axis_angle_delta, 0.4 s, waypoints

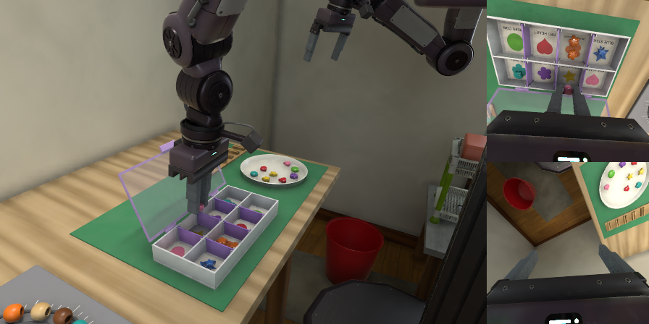R 377 -74 1066, 26 -4 -96, 26 97 2, 110. L 334 474 858, 9 2 -100, -19 98 0, 17. Camera -19 819 1169, 54 -73 -42, -79 -61 3

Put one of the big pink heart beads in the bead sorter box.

right position: 0.0 0.0 0.0
left position: 0.1 6.1 -3.7; rotation: 0.11 -0.35 -0.93 2.9; gripper: 0.0
